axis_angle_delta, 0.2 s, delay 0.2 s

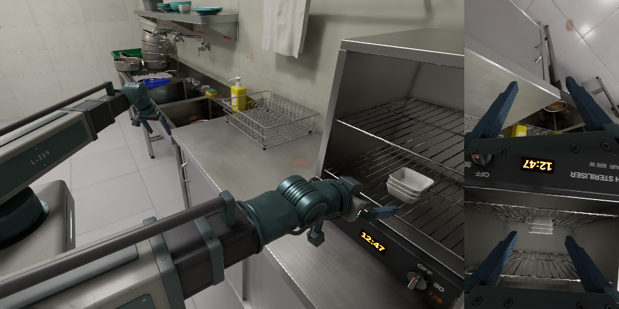R 741 -171 1063, 92 1 -40, -1 100 0, 80. L 483 644 943, 29 31 -91, -74 68 0, 80. Camera 292 -373 1431, 41 74 -53, 87 -49 -3

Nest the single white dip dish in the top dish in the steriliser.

done
